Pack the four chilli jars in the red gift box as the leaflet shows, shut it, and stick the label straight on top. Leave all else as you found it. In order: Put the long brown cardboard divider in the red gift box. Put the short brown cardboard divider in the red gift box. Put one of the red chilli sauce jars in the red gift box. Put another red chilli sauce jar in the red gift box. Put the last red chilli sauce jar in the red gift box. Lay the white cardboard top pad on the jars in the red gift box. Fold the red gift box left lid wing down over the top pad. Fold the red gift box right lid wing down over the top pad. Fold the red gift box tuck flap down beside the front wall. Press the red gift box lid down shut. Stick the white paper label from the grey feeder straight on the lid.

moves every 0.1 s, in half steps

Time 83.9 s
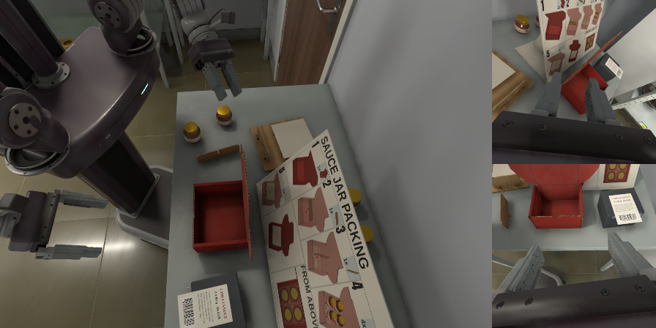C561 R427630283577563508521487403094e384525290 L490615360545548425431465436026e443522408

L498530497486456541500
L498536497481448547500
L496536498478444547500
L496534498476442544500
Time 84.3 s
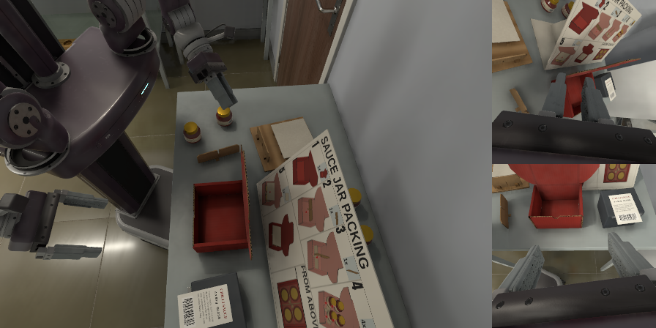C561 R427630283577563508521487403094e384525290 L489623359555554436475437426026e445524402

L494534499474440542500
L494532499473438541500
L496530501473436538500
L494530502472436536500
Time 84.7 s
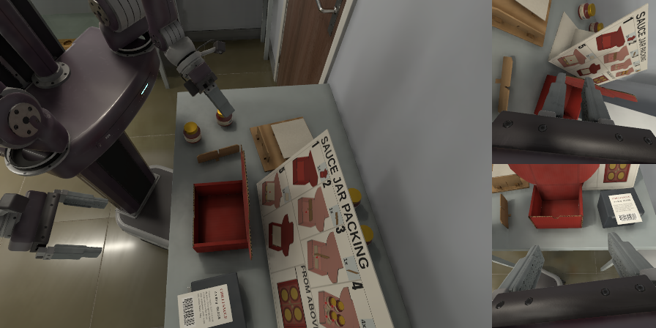C561 R427630283577563508521487403094e384525290 L488630358564560451527424442026e445527393

L494530502471436532500
L494528502470434530500
L494528502469432529500
L492528503471432527500
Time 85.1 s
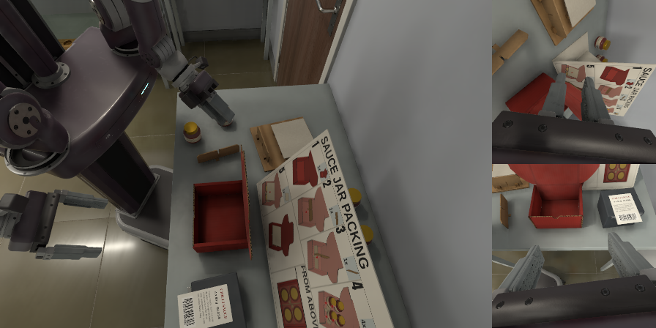C561 R427630283577563508521487403094e384525290 L487636358569566469564425483026e442529383

L492528503471432525500
L490528503470432523500
L490528503469432521500
L490528503469432521500
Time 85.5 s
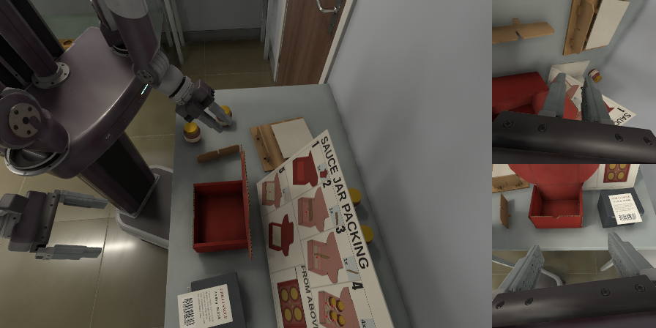C561 R427630283577563508521487403094e384525290 L485642358568573488572439534026e440532376

L488528501469430519500
L486530501471430517500
L486530501469430516500
L486532501468430514500
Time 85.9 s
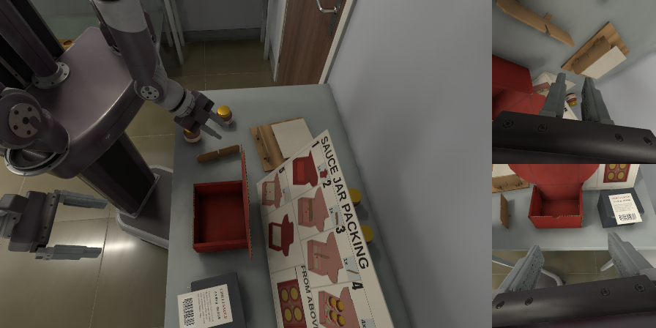C561 R427630283577563508521487403094e384525290 L482649358560580504548460578026e440535370

L483532501468430514500
L479534499468430511500
L479534499468430511500
L479534499469432509500
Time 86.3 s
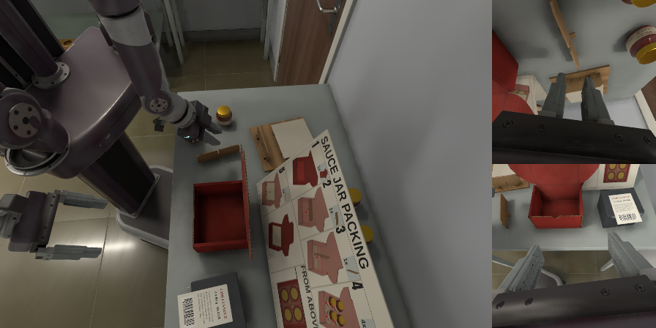C561 R427630283577563508521487403094e384525290 L477656357548587513503484599026e441539365

L478534497470434507500
L478530497476444505500
L483524501482460503500
L490514500488478501500
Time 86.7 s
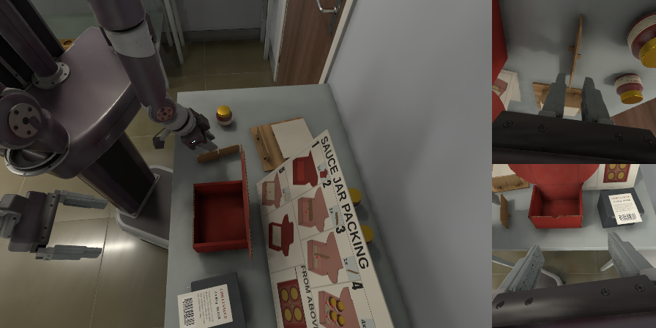C561 R427630283577563508521487403094e384525290 L473662356541590515467499595026e442543363

L497504502494492502500
hold
L500498503
hold
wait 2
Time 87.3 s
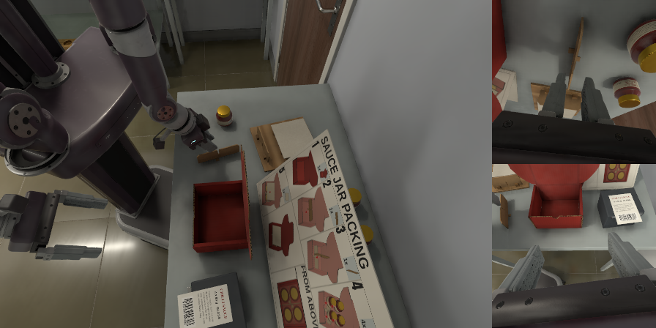C561 R427630283577563508521487403094e384525290 L473663356540591514466500594026e443543363

L500498503
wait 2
L502502503
L509518506
L516536505
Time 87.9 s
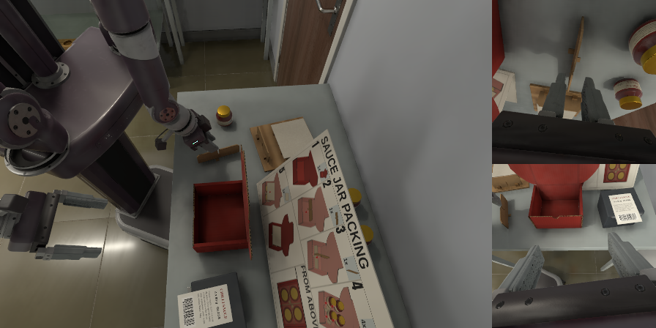C561 R427630283577563508521487403094e384525290 L474665357540591514466500594026e443545363

L522546506
L520548507
L515542506
L509534506
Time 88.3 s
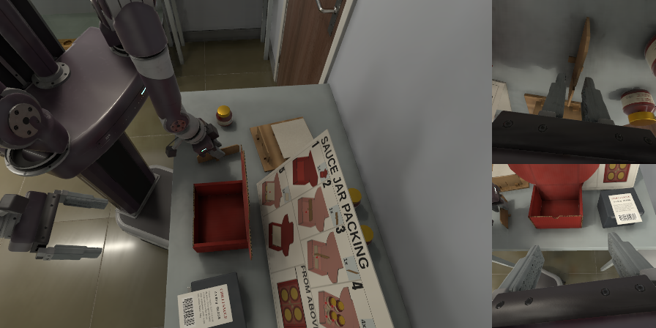C561 R427630283577563508521487403094e384525290 L478674358539591515466500594026e448554361

L505518504
hold
hold
L500498503500500500474
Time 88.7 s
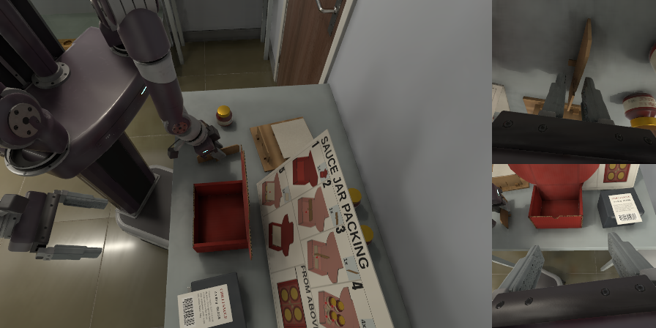C561 R427630283577563508521487403094e384525290 L479676358540591514466500594026e449556360

L500500503
hold
hold
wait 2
L500484500500504500500
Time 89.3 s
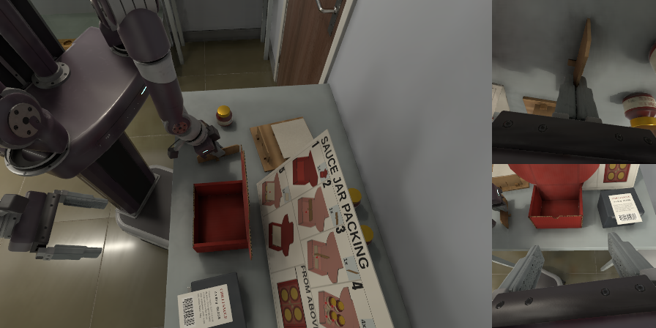C561 R427630283577563508521487403094e384525290 L479676358540591514466500594006e449556360

L496464495500512500500
L486448478501530502500
L473438458502546503500
L467432437502556503500
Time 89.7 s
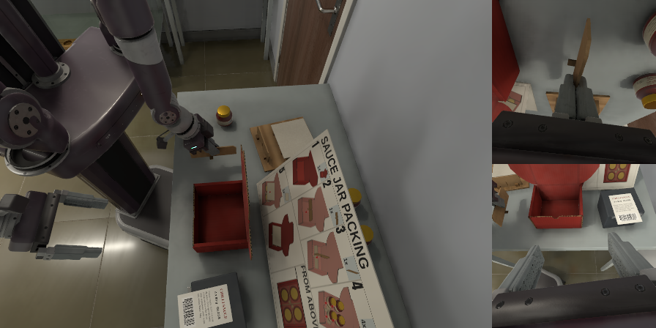C561 R427630283577563508521487403094e384525290 L475665351541591505491499600006e444547363

L468432419501560504500
L478436409500562503500
L491442406500564503500
L507452407498568501500
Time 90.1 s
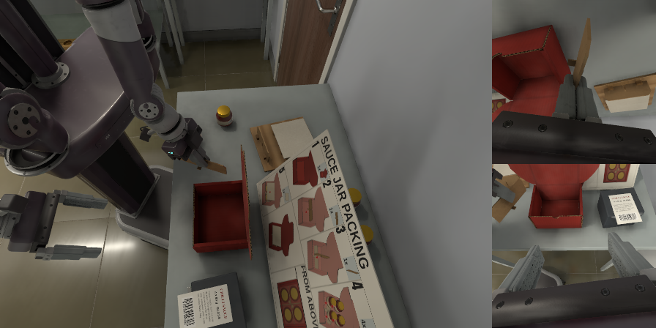C561 R427630283577563508521487403094e384525290 L471652332538592487536498593006e439536364

L521462409497570500500
L530474417497570500500
L536486425497572500500
L538500431496572501500
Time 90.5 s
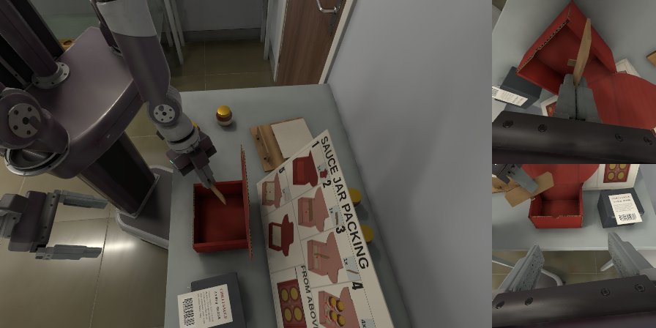C561 R427630283577563508521487403094e384525290 L477648315527591469577499563006e444535363

L535514441496572501500
L527526449496568501500
Re501500502 L518532458496562501500e543550487
L511528472498548501500e535540486
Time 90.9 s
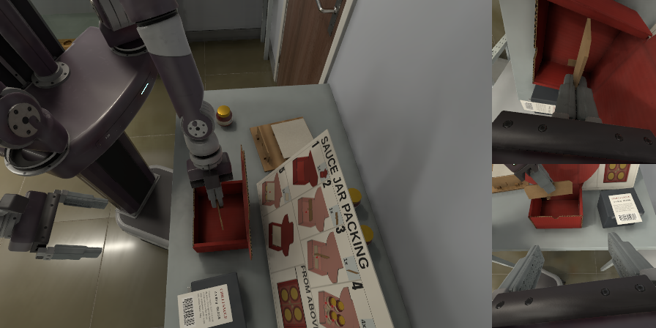C561 R427630283577563508521487403094e384525291 L482654305509591459598500522006e453544361

L507520480497532500500e523530490
L502512493497516500500
hold
L500498503500500500500
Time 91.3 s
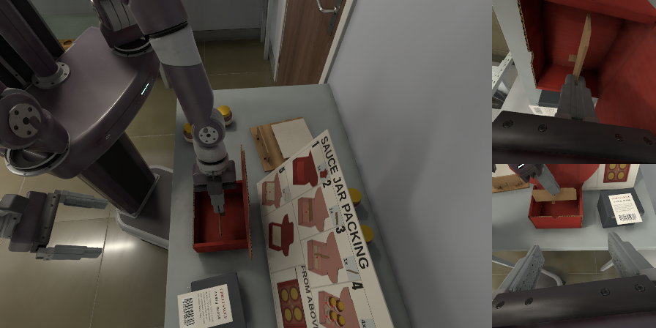C561 R427630283577563508521487403094e384525291 L483656303505590458599500511002e456548360

hold
hold
hold
L499514496500502500500
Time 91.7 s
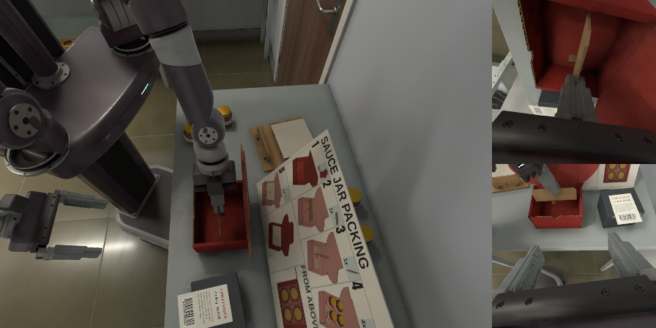C561 R427630283577563508521487403094e384525291 L483656303505591458599500511002e456548360

L500528493
L501544494
L500554500
L498552501
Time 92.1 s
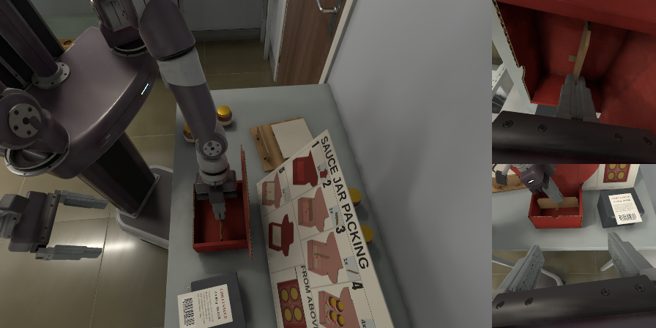C561 R427630283577563508521487403094e384525291 L483665302504591458599500510002e458555357

L500544503
L500534503
L500524503500500500518
hold
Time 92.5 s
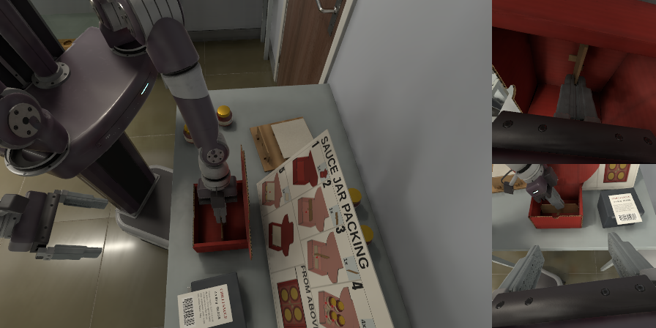C561 R427630283577563508521487403094e384525291 L483673302504591459599500510018e459562356

L498506504
hold
hold
hold
L498474504
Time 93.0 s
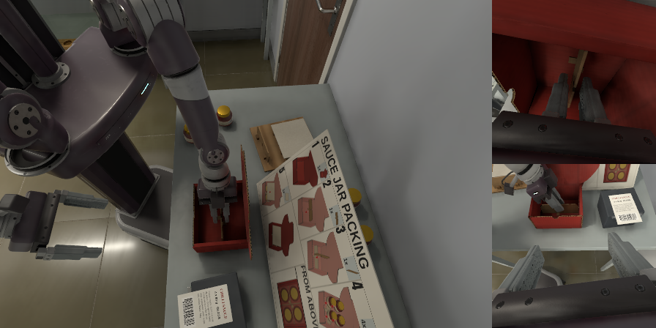C561 R427630283577563508521487403094e384525291 L483673302504591458599500510020e459563356

L497450510
L493436520500496497500
L487430530500492497500
L479416549500492497500
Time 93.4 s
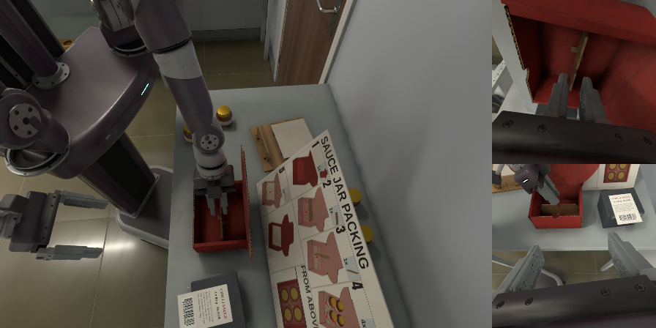C561 R427630283577563508521488403094e384525291 L482663304506591458599499512020e456552361

L477406568502496496504
L486402584
L500408593502504499500
L522422601500506497500
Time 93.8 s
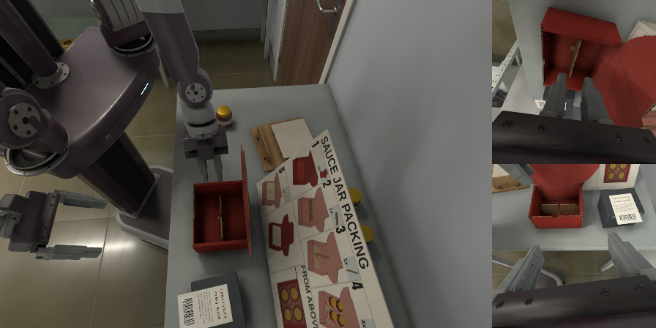C561 R427630283577563509521487403094e384525291 L480641321510590458599496514024e449533376

Re501500502 L543438606502508496500e501446574
Re499498496 L564460604501506494500e514470565
L579484603500506493500e525492556
L584512600498504491500e538512547
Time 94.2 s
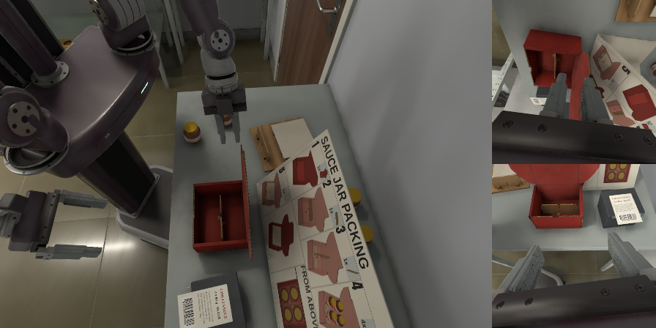C561 R427630283577563508521487403094e384525290 L492632343512589457599492509024e450526391

L582534598497500490500
L573558595497494492500
L559572594496488498500
L535582589502482509500
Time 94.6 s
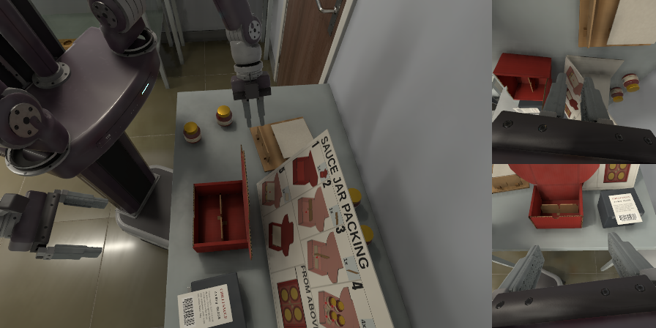C561 R427630283577563508521487403094e384525291 L507643362516587454599488513024e462535399

L517584582508476517500
L507568565512478519500
L501546544512484516500
L498524524509490508500
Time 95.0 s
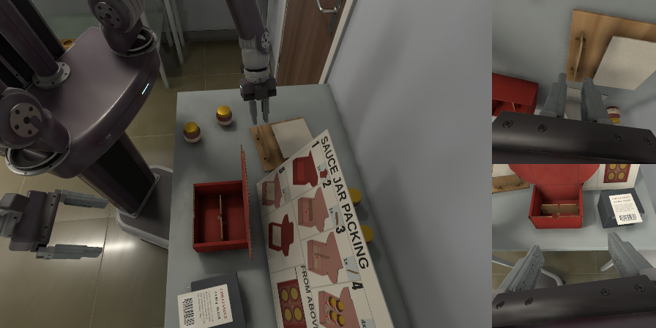C561 R427630283577563508521487403094e384525291 L510657376511592462597499526024e472543403

hold
hold
hold
L502516493
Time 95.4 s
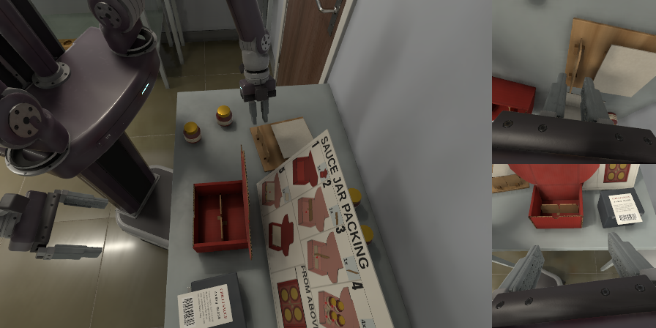C561 R427630283577563508521487403094e384525291 L510658377511592463596500528024e473544403

L506534488
L506544485
L505546486502498499500
L502540489
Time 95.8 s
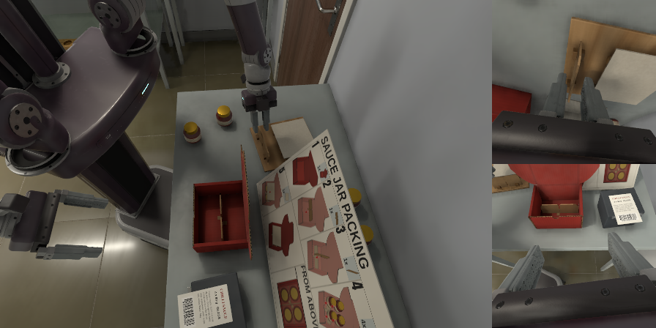C561 R427630283577563508521487403094e384525291 L511667374511593464596500528024e476551400

L501530492500500500500
L500516497
hold
hold
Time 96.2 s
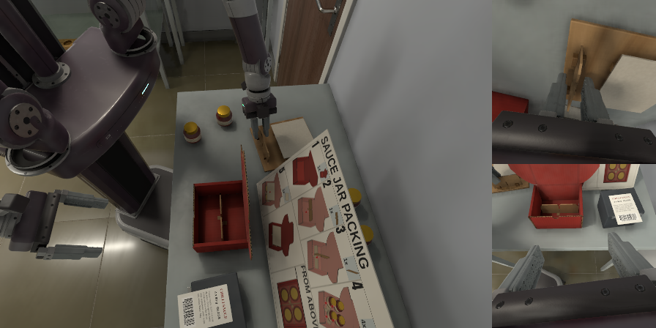C561 R427630283577563508521487403094e384525291 L512671372510593464596500528024e477555399

L498498501500500500476
L498500501
hold
hold
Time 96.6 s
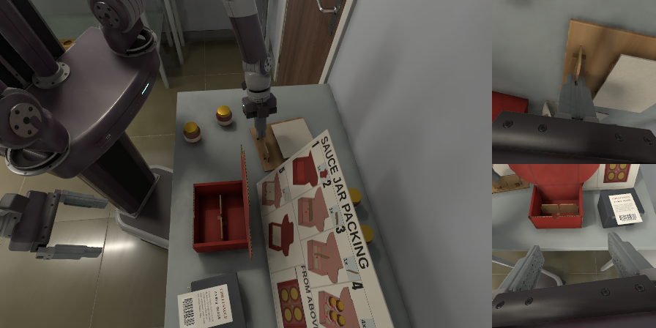C561 R427630283577563508521487403094e384525291 L512671372510593464596500528002e477555399

hold
hold
L498478501
L497456500502498499500
L497446500512490489500
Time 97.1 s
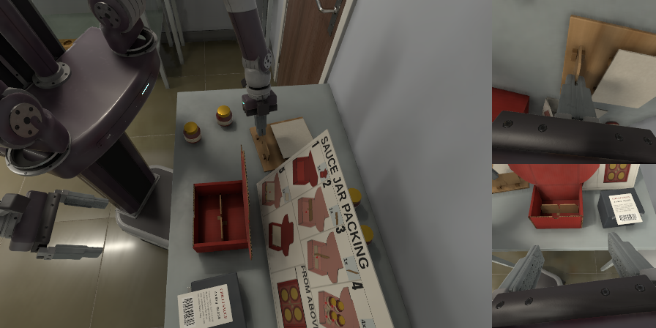C561 R427630283577563508521487403094e384525291 L512667372511593465596499529002e476551399

L490446497523480480500
L469438486530468477500
L443432475531458479500
L421430469524454482500
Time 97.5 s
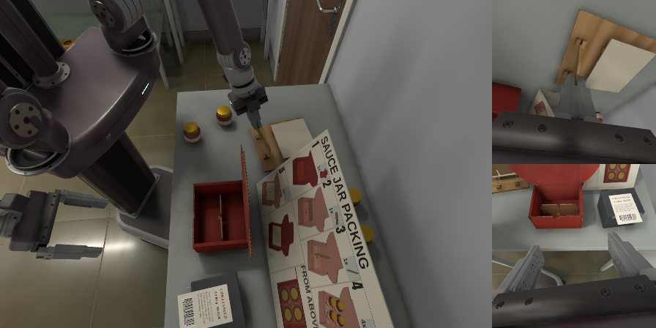C561 R427630283577563508521487403094e384525291 L506654369531594487586479547002e460538391

L407434468515452486500
L401440465505450494500e418448465
L397446460496448498500e422458477
L400454448486446501500
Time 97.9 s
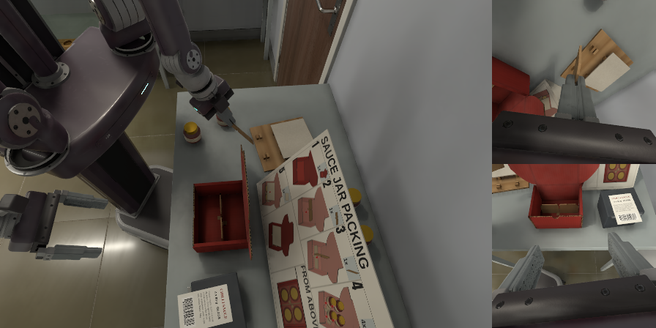C561 R427630283577563508521487403094e384525291 L485641361539592504562471573002e442527383

L409464436480444500500
L427480420476446501500
L446494403476450501500
L471512389476454501500
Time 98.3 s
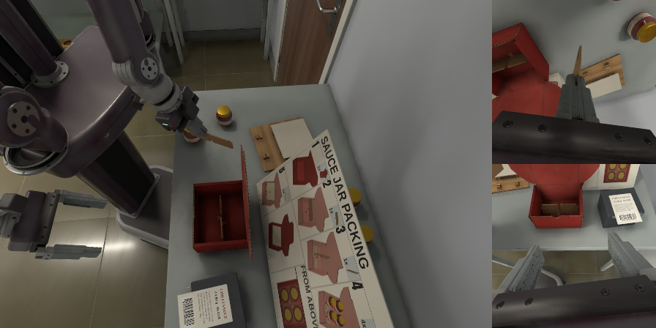C561 R427630283577563508521487403094e384525290 L469636345538592505529484594002e433525377

L491526379477458500500
L509538377482464499500
L522546380486470498500
L529548390489476498500
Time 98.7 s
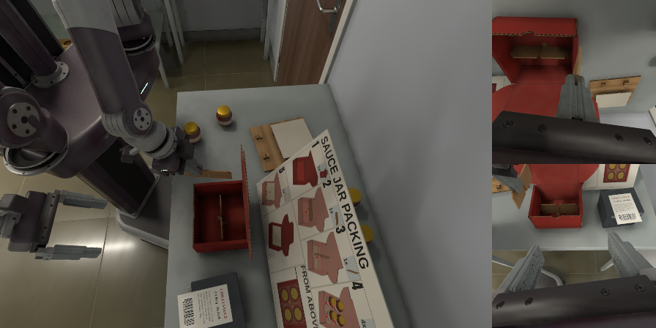C561 R427630283577563508521487403094e384525290 L470643320537593505501495600002e435537359

L530548404490480497500
L527538427492486499500
L520526450493490498500
L511512474
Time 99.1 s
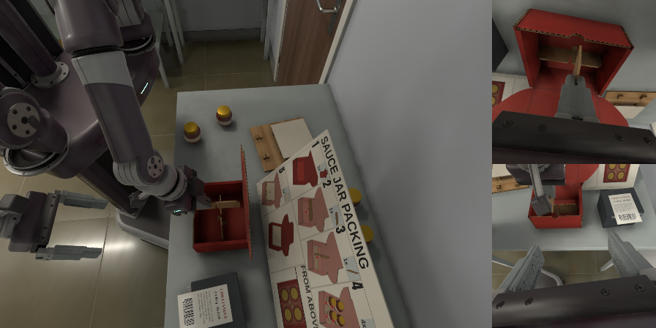C561 R427630283577563508521487403094e384525291 L475651304537593505490499599002e438551348

hold
hold
L498500501
L501504502
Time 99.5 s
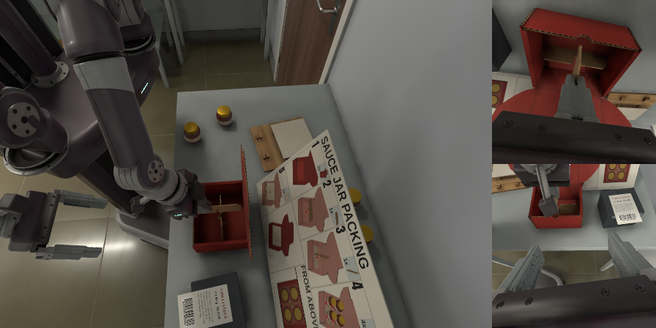C561 R427630283577563508521487403094e384525291 L476652302538593504489500599002e438552348

L507522502
L511542504
L508558504
L503562500
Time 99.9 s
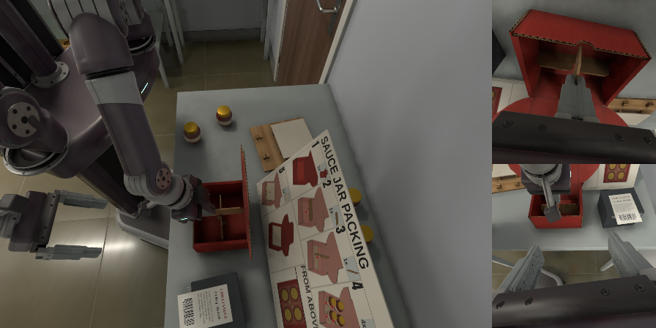C561 R427630283577563508521487403094e384525291 L477660302537593505489499599002e440557345

L500550503
L498534501
L500524503
L500522503
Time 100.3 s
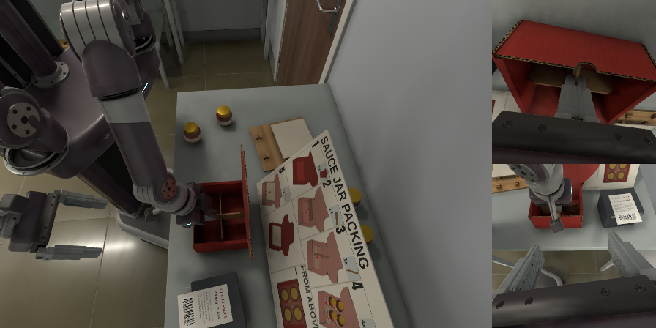C561 R427630283577563508521487403094e384525291 L477668302537593505489499599002e441564343

L498520501
L498518501500500500514
L500510503
hold
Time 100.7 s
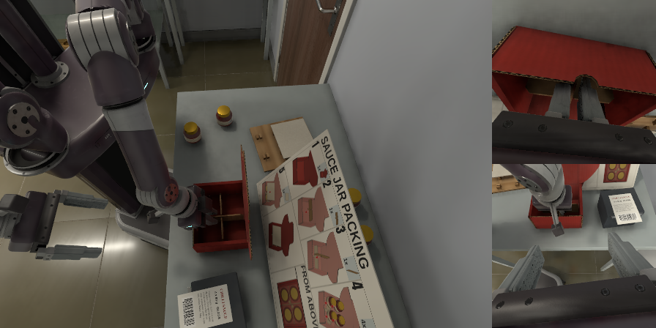C561 R427630283577563508521487403094e384525291 L477673302537593505489499599016e441567342

hold
hold
hold
L496476501
R501498504500498500472 L493454500
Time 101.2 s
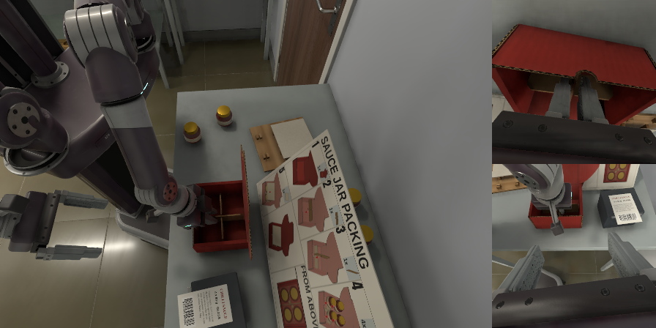C561 R427630283577563508521487403094e384525290 L477671302538593505489499599016e441566343

R504502515498488504500 L492440499494510495500
R507508530499474508500 L494434502487522490500
R512514546498456514500 L499412508483532485500
R516518558496440518500 L501392514481538482540
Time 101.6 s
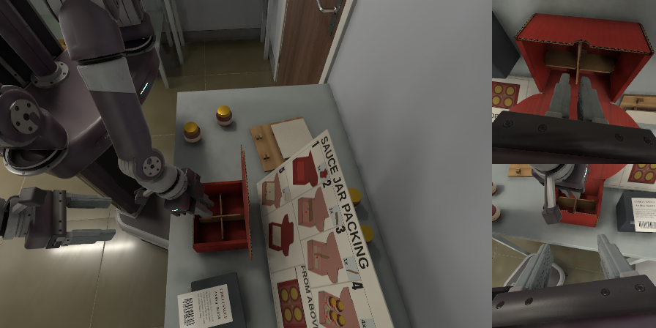C561 R429632290568569525545489411066e388525290 L476653303545589488507510599017e438552350

R517520565491432522500 L507380520481540482540
R517518568489430521500 L514378525483540481536
R517516565486430518500 L521378527485540481500
R519514561487430515500 L527380529487542483500
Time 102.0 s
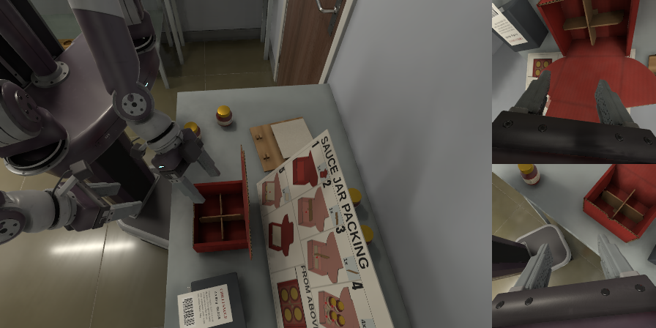C561 R433637303537581546584493446066e402524292 L479628308549579463539519590066e434533370

R519512558483430513500 L535386529489546483500
R520510555480430510500 L545394529492550483500
R521508554480430507500 L553412527497554482500
R523508550479430506500 L561434527503556485500
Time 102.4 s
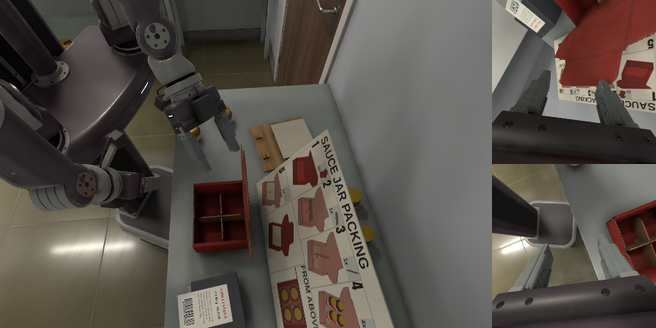C561 R438639315505589545600496496066e415523301 L489607313540571442572515568066e433525390

R526508548478430501500e527498532 L566466530512558489500e542486516
R527510545479430499500e541502557 L569494535520560493500e533494500
R530512543479428496500 L570512552528556497500
R532512541481428492500 L571520574534548502500
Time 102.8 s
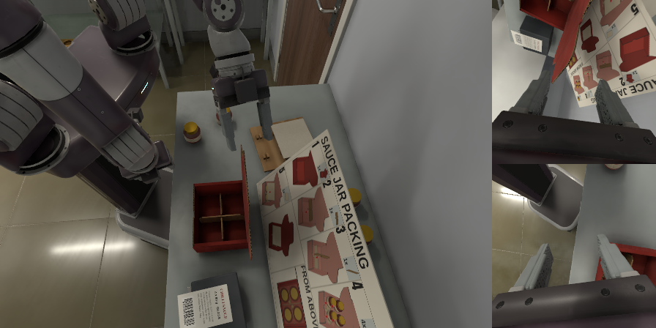C561 R445642324487595527588499547066e425523313 L503607323518580442594503534066e444525392

R532514539483430488500 L567512587535536503500
R532518539483430485500 L556500590531526501500
R531520537485430484500 L539490574523516500500
R532522536487430483500 L526488551514508502500
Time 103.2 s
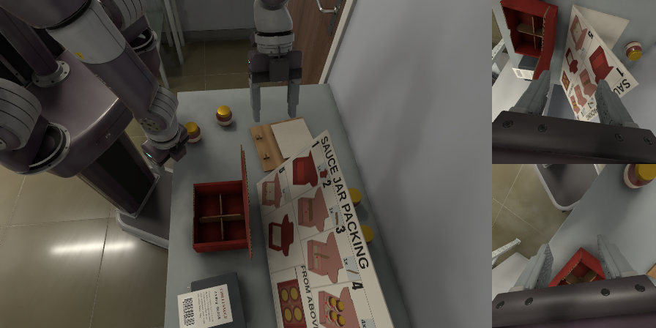C561 R452646332487599508553500585066e430525324 L515607340507590457599500517066e454526393

R531526534490430480500 L513492523508502501500
R529532535493430478500
R527534535496430475500
R523534537499430476500 L496498498
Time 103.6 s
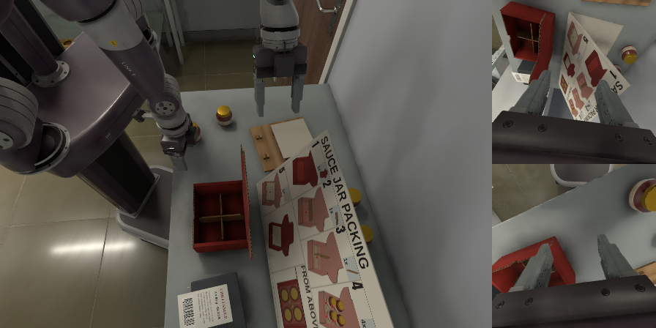C561 R459653340502600499504501600066e434530334 L516606342507591459599500516066e455526393

R517532542503430475500
R512532546506430475500
R504530552510430477500
R496524558511430479500
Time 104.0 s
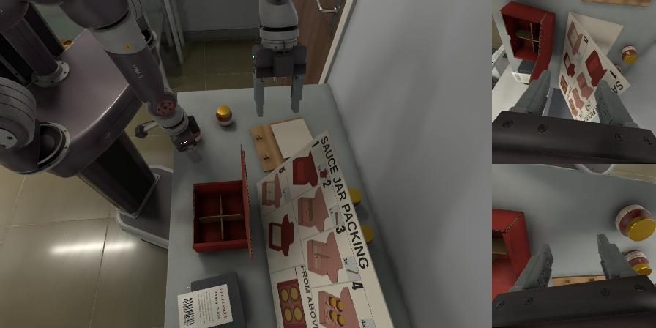C561 R461660350517598509454500589066e435535339 L516606342507591459599500516066e455526393

R485516567514430479500
R476508574517430479500
R465494579519434483500
R459484579519442488500
